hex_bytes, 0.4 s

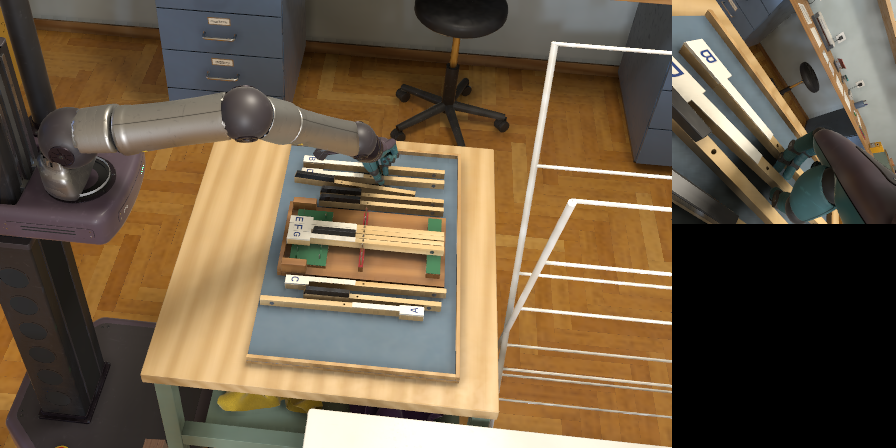R 136 1422 1539, 32 95 -3, 10 0 100, 16, tips 15 31 124, 24 63 125, 6 62 125, -10 40 66, -22 39 60. Base. Camera 1456, 1 72 70, 100 -2 0

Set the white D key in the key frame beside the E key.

80282780E800800800D49800800800800800800800800800800800800800800800800800800
